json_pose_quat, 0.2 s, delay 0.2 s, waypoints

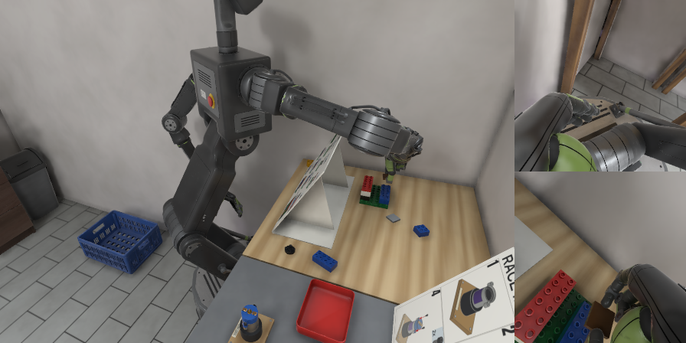R 437 -351 859, -1 -1 -100, 69 72 -1, 16, tips 17 25 107, 17 67 108, 6 45 63, -10 42 56, -22 42 51. L -9 111 556, -35 -70 -63, -94 27 21, 96, tips 15 12 123, 21 -106 124, 4 -106 125, -12 -107 122, -28 -104 102. Base. Camera -365 -948 1464, 37 76 -53, 89 -46 -4
{"right": {"position": [0.437, -0.351, 0.859], "rotation": [0.004, -0.375, -0.927, 0.005], "gripper": 0.016, "thumb": [0.017, 0.025, 0.107], "index": [0.017, 0.067, 0.108], "middle": [0.006, 0.045, 0.063], "ring": [-0.010, 0.042, 0.056], "little": [-0.022, 0.042, 0.051]}, "left": {"position": [-0.009, 0.111, 0.556], "rotation": [0.395, 0.577, -0.693, 0.174], "gripper": 0.096, "thumb": [0.015, 0.012, 0.123], "index": [0.021, -0.106, 0.124], "middle": [0.004, -0.106, 0.125], "ring": [-0.012, -0.107, 0.122], "little": [-0.028, -0.104, 0.102]}, "base": [0.000, 0.000, 0.000]}

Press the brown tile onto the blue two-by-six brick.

{"right": {"position": [0.457, -0.339, 0.838], "rotation": [-0.003, -0.431, -0.902, 0.003], "gripper": 0.001, "thumb": [0.016, 0.031, 0.104], "index": [0.019, 0.058, 0.104], "little": [-0.021, 0.041, 0.051]}, "left": {"rotation": [0.395, 0.577, -0.693, 0.175], "ring": [-0.013, -0.107, 0.122]}}
